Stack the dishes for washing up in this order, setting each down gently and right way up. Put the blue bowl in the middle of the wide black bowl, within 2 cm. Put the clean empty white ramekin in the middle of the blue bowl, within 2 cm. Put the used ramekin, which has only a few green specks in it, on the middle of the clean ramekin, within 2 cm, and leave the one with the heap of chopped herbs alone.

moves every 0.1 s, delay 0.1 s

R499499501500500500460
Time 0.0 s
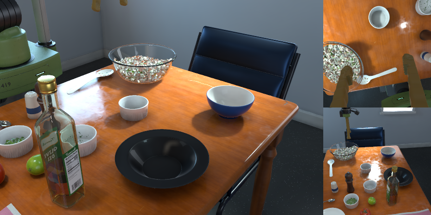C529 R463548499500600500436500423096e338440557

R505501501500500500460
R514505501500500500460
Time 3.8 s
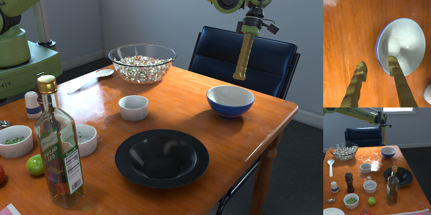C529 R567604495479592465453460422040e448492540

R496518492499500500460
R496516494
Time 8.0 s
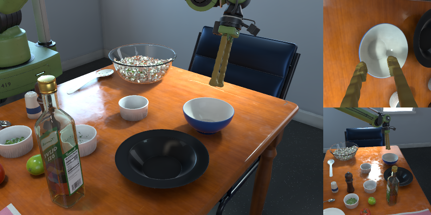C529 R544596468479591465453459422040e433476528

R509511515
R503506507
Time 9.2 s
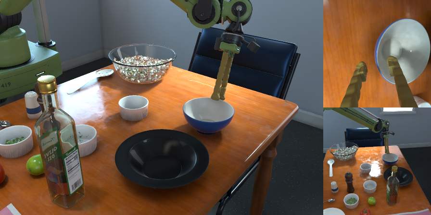C529 R545611470479591465453459422040e439483529

R498505498
hold
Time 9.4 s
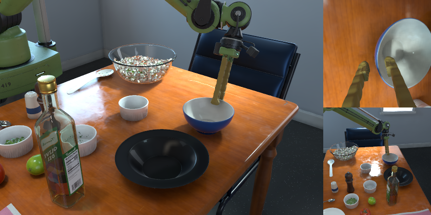C529 R545613469479591465453459422026e440484528

R499499501
hold
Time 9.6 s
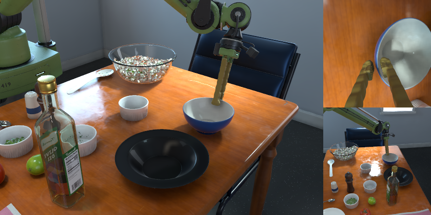C529 R545613469479591465453459422009e440485528

hold
hold
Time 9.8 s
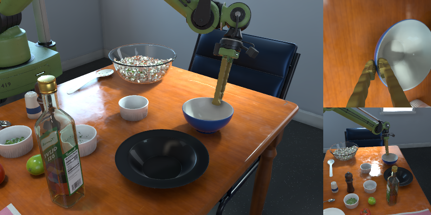C529 R545613469479591465453459422003e440484528

R499495501
R499490500
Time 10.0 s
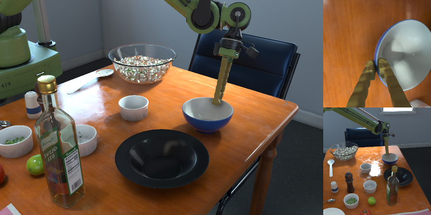C529 R545613469479591465453459422003e440484528

R498484499
R498481499499500500500
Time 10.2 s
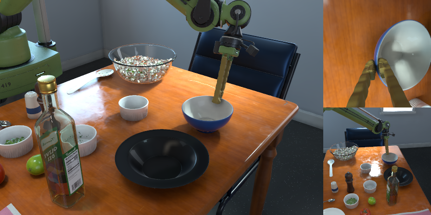C529 R545611469479592466453460421002e439484528

R498481499
R497484498
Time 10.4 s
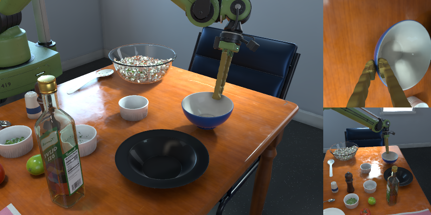C529 R544606468479592466453460421002e437481528

R498489498
hold
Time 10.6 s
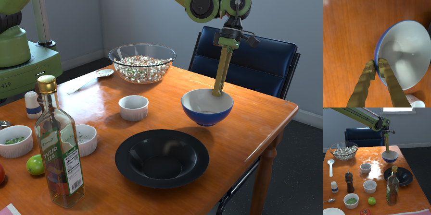C529 R544604468479592466453460421002e436480528

hold
hold
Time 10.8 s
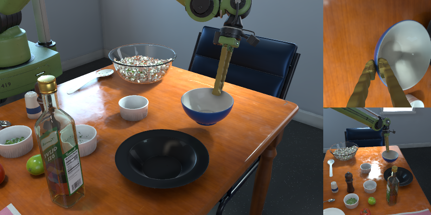C529 R544604468479592466453460421002e436480528

R498489500
R496480496498500501500
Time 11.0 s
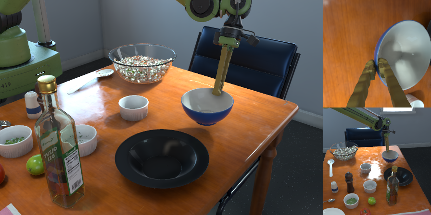C529 R544604468479592466453460421002e436480528

R489475487
R484475479
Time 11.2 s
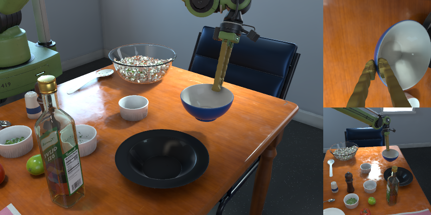C529 R543599466479591465453459422002e434478528

R478478471499500501500
R475483467
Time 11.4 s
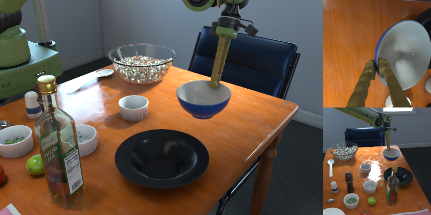C529 R539594461479591465453459422002e431475527

R474489464498500501500
R473492464498500502500
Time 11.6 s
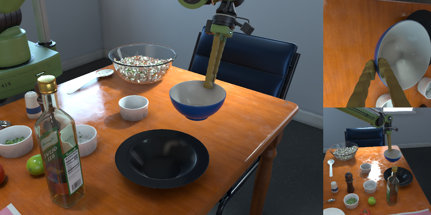C529 R533592453478591465453459422002e427473525

R473495464498500502500
R474497463498500502500
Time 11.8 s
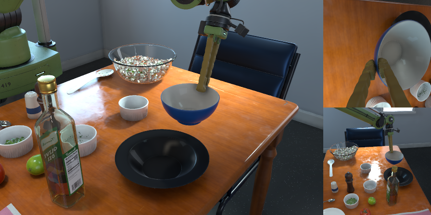C529 R528591445478591464454458422002e424471522

R473500464
R474503465
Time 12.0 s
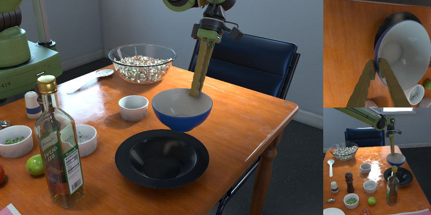C529 R522591436477590463454457422002e422470519

R476505468498500501500
R480508473
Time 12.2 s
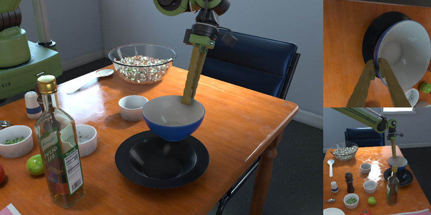C529 R516592429477590463454457422002e420470516

R486510481
R492509490
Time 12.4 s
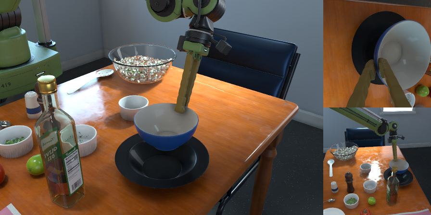C529 R513595423476590463455456423003e419470513

R496504497
R498500500499500501500
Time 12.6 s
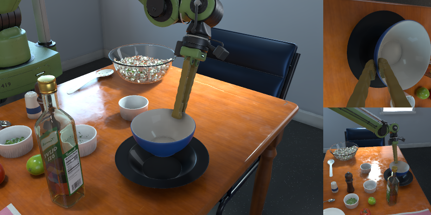C529 R511597421476590463455456423003e419471511

hold
hold
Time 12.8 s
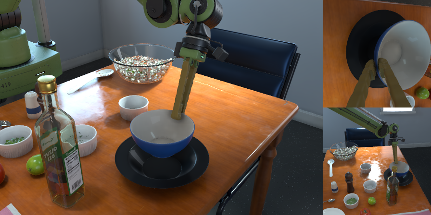C529 R511597421476589462455455423003e419471511

R500506501
R499515501
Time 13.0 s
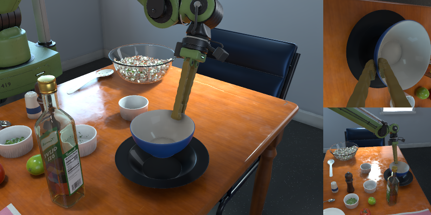C529 R511598421476589462455455423003e419471511

R499521500499500501500
R499521501
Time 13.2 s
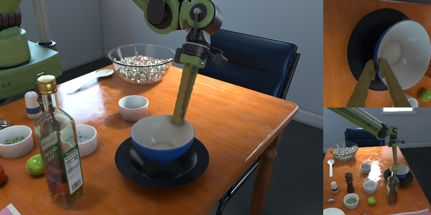C529 R511602421476589462455455423003e421473510

R500518501499500501500
R499513501
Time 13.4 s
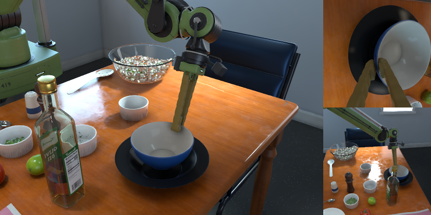C529 R511608421475589462455455423003e423475509

R499508501
R500505501
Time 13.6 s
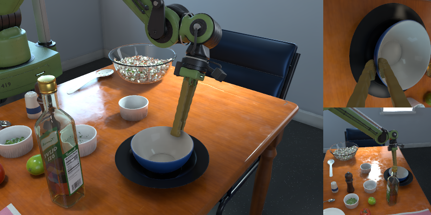C529 R511611421475589462455454423003e425477508

hold
hold
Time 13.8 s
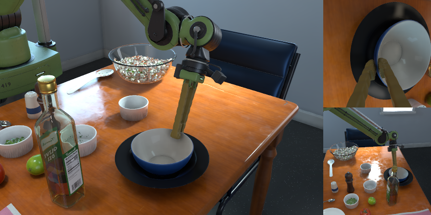C529 R511612422475589462455454423003e425477508

hold
R499499500500500500522
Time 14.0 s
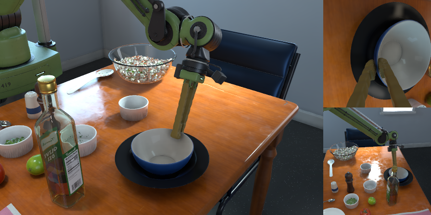C529 R511612422475589462455454423003e425478508

hold
hold
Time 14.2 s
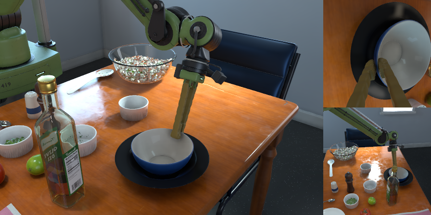C529 R511612422475589462455454423003e425478508

R499499500500500500500
hold
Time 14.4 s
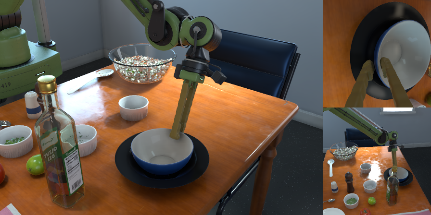C529 R511612421475589462455454423017e425478508

hold
R500498501
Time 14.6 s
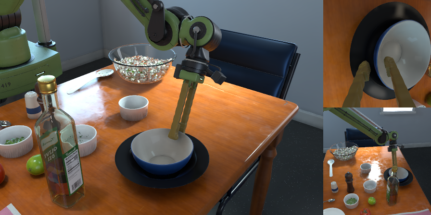C529 R511612421475589462455455423028e425478508

hold
hold
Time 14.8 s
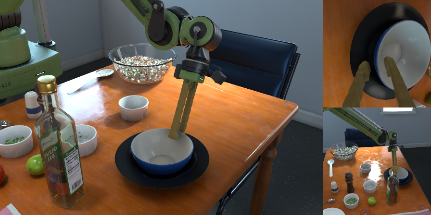C529 R511611421475589462455455423028e425478508

hold
R500491502
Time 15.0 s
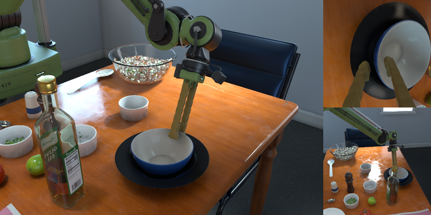C529 R511611421475589462455455423028e425478508

R501483504
R500478508
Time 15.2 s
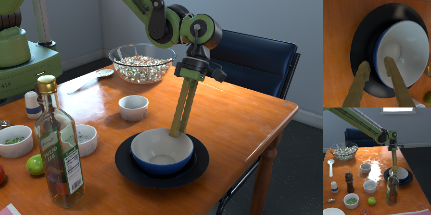C529 R511609422475589462455455423028e425477508

R498476513500500499512
R492478524502500498500
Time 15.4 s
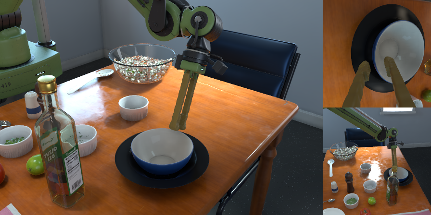C529 R511605424475589462455455423028e423475510

R486483536503500498500
R482488543504500497500
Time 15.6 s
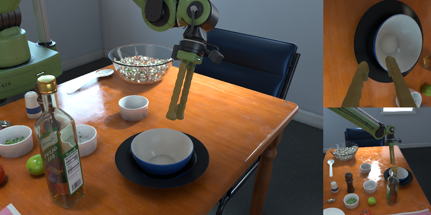C529 R509600430477590464454457422038e419470513

R481491547506500496500
R480493548507500495500
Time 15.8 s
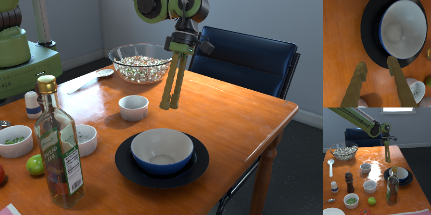C529 R505598440479592466454460421040e414465518

R480496549508501495500
R480497548508501496500
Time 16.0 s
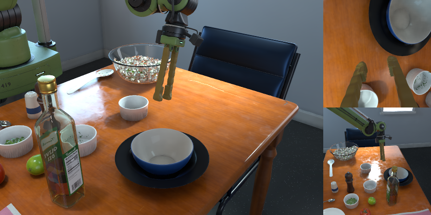C529 R501597450483594471452466419040e409460522

R480499548508500496500
R481501549507500495500
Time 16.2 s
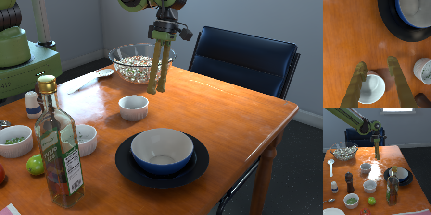C529 R497597460486596476451472417040e403456526

R480503548507500496500
R482506544506500497500
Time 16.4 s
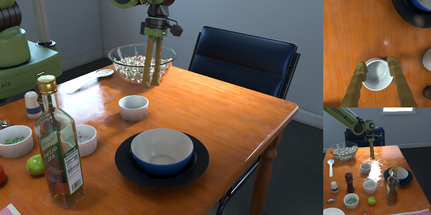C529 R492598471490598480450478416040e398452530

R485508538504501498500
R489510526503501499500
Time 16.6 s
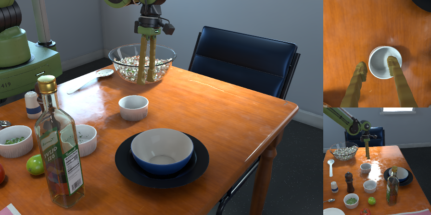C529 R489600480492598484450482415040e394450534

R493510515502500500500
R497506507
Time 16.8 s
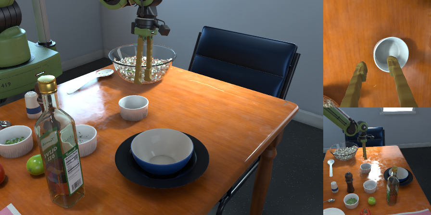C529 R487602485492599485449483416040e393449535

hold
hold
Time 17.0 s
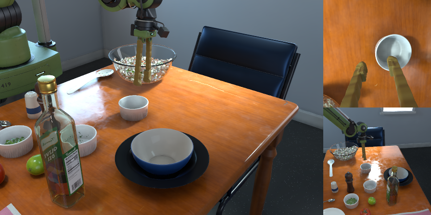C529 R486603486492599485449483415040e393449535

hold
R498508499
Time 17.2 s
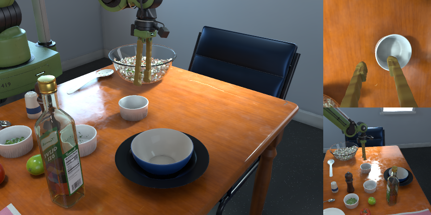C529 R486603486492599486449484415040e393449535

R498518498
R498523497
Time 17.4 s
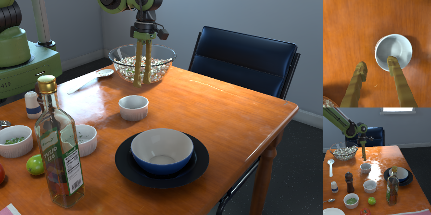C529 R486606485492599486449484415040e394450535

R497523497500500500460
R497519498
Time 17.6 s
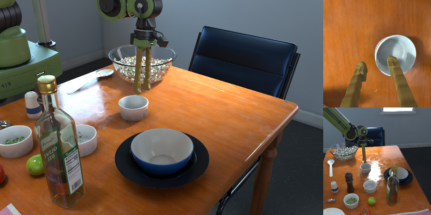C529 R486611485492599486449484415040e398452533

R499513499
R499506500
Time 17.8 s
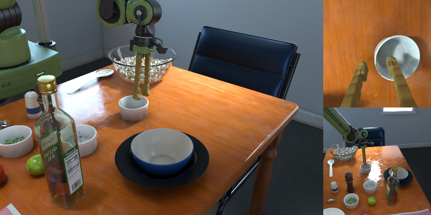C529 R485616484492599486449484415034e401454531

hold
hold
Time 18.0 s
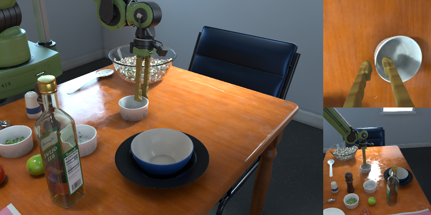C529 R485617484492599486449484415017e403454531

hold
hold
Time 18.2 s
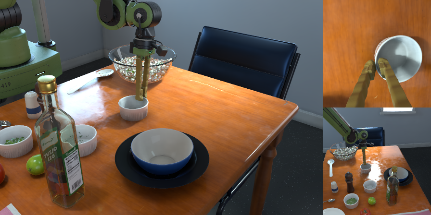C529 R485617484492599486449484415005e403454531

hold
R500492500
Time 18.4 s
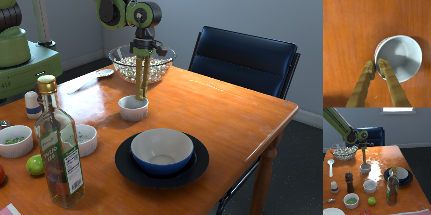C529 R485617484492599486449484415004e403454531

R500484500
R500474496
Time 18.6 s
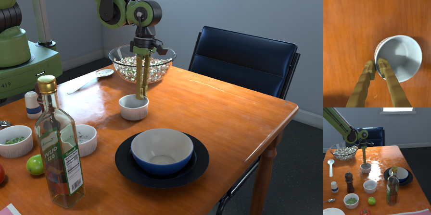C529 R485615484492599486449484415004e402454531

R503466490
R507463478
